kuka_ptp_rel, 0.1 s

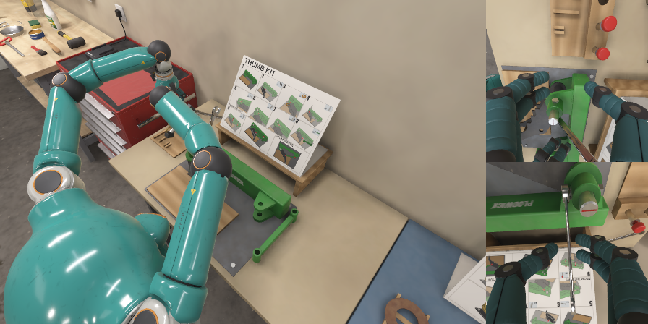R joints 128 5 -82 60 89 -84 -7, 489 202 223, 47 0 -88, 1 100 0, 22, tips 0 -20 145, 12 19 147, -12 20 146. L joints 107 80 -80 83 -73 99 27, 496 366 234, 0 0 -100, 100 -1 0, 45, tips 0 32 145, 12 -31 147, -12 -31 147. Torso joints 473. Base. Camera 60 -404 900, 48 44 -75, 68 -73 0

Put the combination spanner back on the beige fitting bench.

R: PTP_REL {A1 0.21, A2 -0.17, A3 -1.10, A4 0.14, A5 0.13, A6 1.03, A7 0.17}
R: GRIP(18.9)
R: SET_thumb({thumb_x 0.0, thumb_y 1.1, thumb_z -0.1})
R: SET_middle({middle_x 0.0, middle_y -1.1, middle_z -0.5})
L: PTP_REL {A1 0.21, A2 0.19, A3 0.10, A4 0.16, A5 0.02, A6 0.11, A7 0.06}
L: GRIP(45.7)
